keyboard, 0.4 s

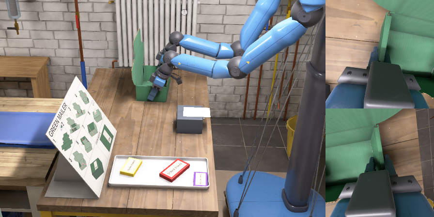R -28 961 2008, -44 89 11, 10 -7 99, 29. L -54 980 1785, -42 91 5, 12 0 99, 13. Base. Camera 1008, 0 51 86, 100 0 0

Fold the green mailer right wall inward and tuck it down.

R> a3 r13 s1 q1 x9 L> x7
